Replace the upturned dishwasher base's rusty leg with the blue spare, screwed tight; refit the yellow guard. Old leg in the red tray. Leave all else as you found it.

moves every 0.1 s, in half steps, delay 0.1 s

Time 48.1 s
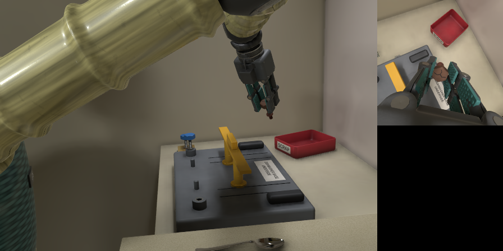C516 R553560495531587537576500435027e519490358

R560534581514508488500e515528569
R560534581514508488500e511530571
R560536581516508487500e509532575
R562536580513510486500e507534576
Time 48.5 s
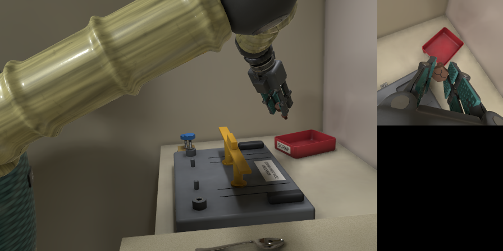C516 R568568515542580543572500430027e522496374

R560532577513508486500e506536579
R551528568511506487500e503534564
R541524555510506490500e502530554
R526516536507504492500e501522536
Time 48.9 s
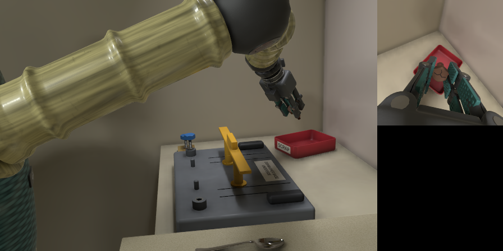C516 R579573528549573547569500427027e523503389

R516510521
R505506509
R503502501502502499500
hold
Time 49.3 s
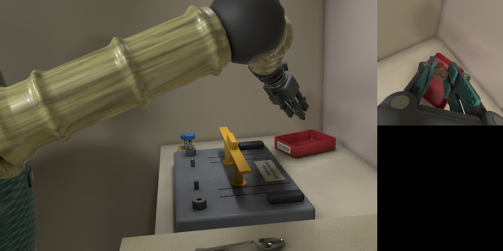C516 R582575532552571547567500426027e523505392

R500498500500500500500
hold
hold
R501508497
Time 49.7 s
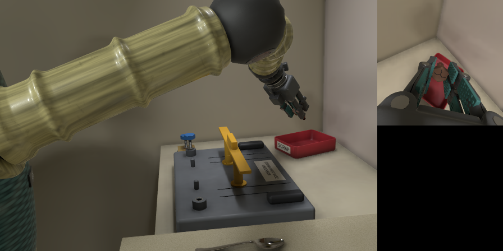C516 R582575532552571547567500426027e523505392

R504518495
R511532494500502500500
R514544492e507526501
R511554492e509532500
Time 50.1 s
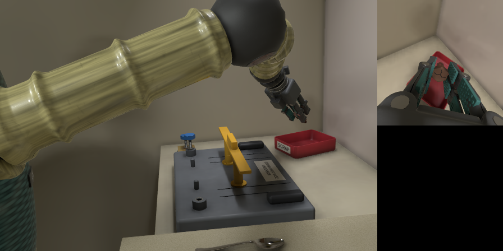C516 R584581531553571547567500425027e524508392

R510560493e508532502
R505552497e506524506
R500542500e506524506
R498532501
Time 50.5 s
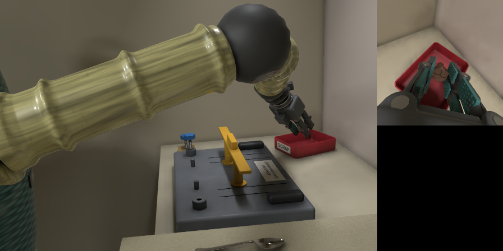C516 R585592530553571547567500425027e525514393

R498522501
R497512499
R497508499
hold
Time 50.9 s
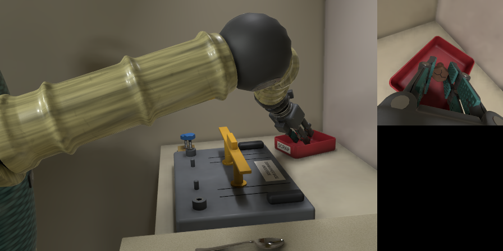C516 R585596530553571547567500425027e525516393

hold
hold
hold
hold
R500498500500502500519
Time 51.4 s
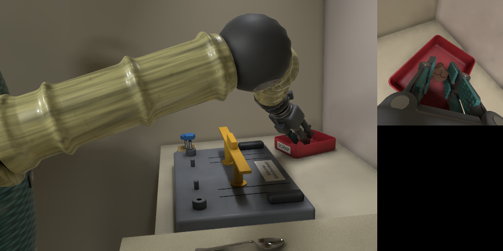C516 R585597530553571547567500425027e525516393

hold
R498500501
hold
R500494500
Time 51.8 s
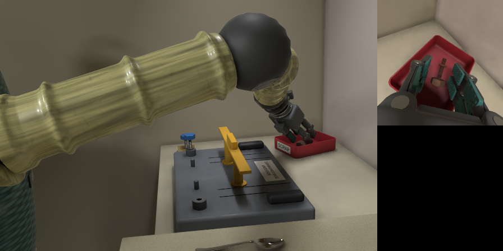C516 R585596530553571547566500425046e525516394

R500484500
R496470500500498500500e499488494
R488456502498498501500e496478493
R474448503496496505520e493468495
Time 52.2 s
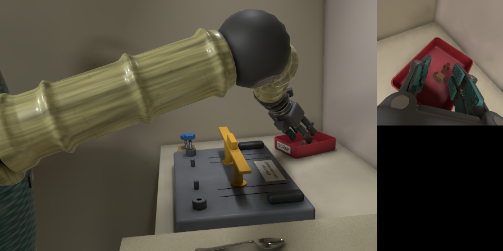C516 R585592530553571547567500425046e525513393

R451448506491494509500e490462499
R427458508487492514500e489466506
R408470511484490516500e489470508
R395484511481488519500e489478517
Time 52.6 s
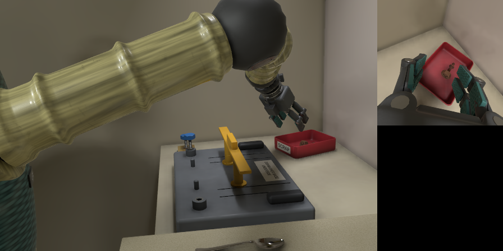C516 R572582532545578544570500429066e523505393

R387492514479486520500e487480523
R385496515478486519500e487484530
R384500513478486519500e487488534
R386500512476486520500e485492540
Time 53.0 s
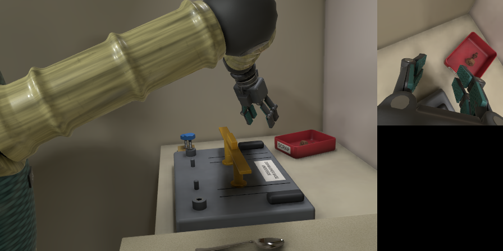C516 R549580535530589535577500436066e520501398

R386498512476486518500e484494545
R384498513477486517500e483494548
R384500513477486517500e480494552
R386500512476486515500e478498555
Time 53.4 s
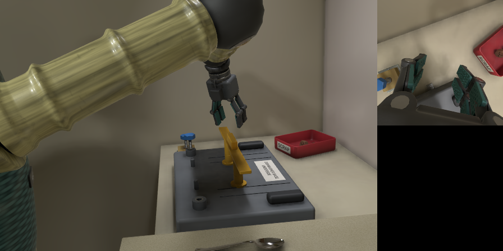C516 R524580537515596522583500444066e516499408

R389498513476488515500e475500559
R395500511475488513500e473502560
R408500511479488511500e475502555
R431500508484492509500e482504542
